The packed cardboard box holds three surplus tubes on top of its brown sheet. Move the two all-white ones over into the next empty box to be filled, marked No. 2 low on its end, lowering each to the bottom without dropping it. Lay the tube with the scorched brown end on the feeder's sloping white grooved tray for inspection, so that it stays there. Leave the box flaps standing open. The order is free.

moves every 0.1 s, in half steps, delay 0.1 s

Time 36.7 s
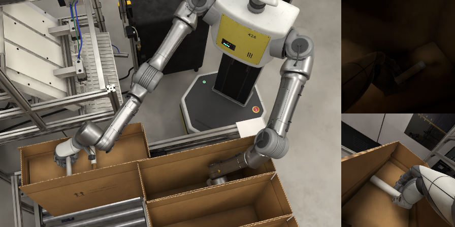C566 R401865352489598486403486480016t516532634i525564635m507564635r489563632e487823433 L571948334521589460534455418031t515473634i525427635m507426635r488425631e607819358

R503494505t500514496 L499496502
R505484504t500514496 L491490498500502500500i500497500
R505472504t500514496r500497499 L480476496499506502500
R503456505t500514496 L470456496497510500500i500501500m499501500
R501440508t500514496 L464436497497512500500e483458496
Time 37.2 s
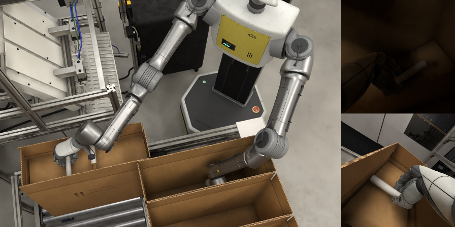C566 R401861352489598486403486479016t516532634i524564635m507564635r489563632e487823433 L568945334520589459532455417033t515473634i525424635m507425636r488425631e606815357

R501424511t500514496 L463416498499512502500e484442492
R503412513t500514496 L466402498499510502500i500501500e490430490
R503400513t500514496 L470396499499508502500e496420492
R504398514500502503500t500514496 L474394500500508500500e497424495
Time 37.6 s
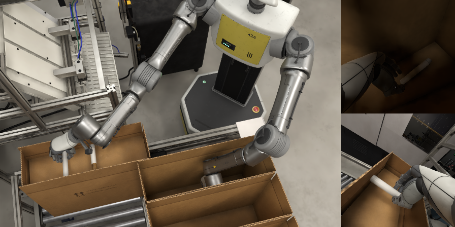C566 R401845353489598486403486479016t516532634i524564635m507564635r489563632e486819432 L560927333515588456525453415031t515473634i525426636m506426636r488425631e604799355

R510406516500506518500t500514496 L477392500500508500500
R523422519500508531500t500514496 L480392499497506500500
R539436522502510535500t500514496 L484392500497506500500e506424502
R550444528502510535500t500514496i499493498 L484390500497506500500e505424507
